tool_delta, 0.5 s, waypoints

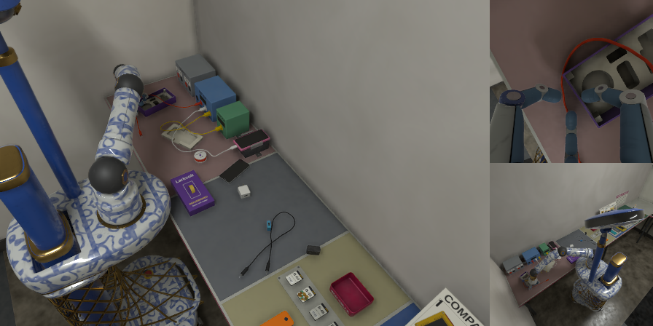R -515 1154 1444, -2 96 28, 92 13 -36, 34, tips 0 -25 133, 22 12 133, -22 13 133. Base. Camera 1180, 0 73 69, 100 0 0

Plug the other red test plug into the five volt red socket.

R463536410496494521482t500501500i496498500m504498500 B500500500
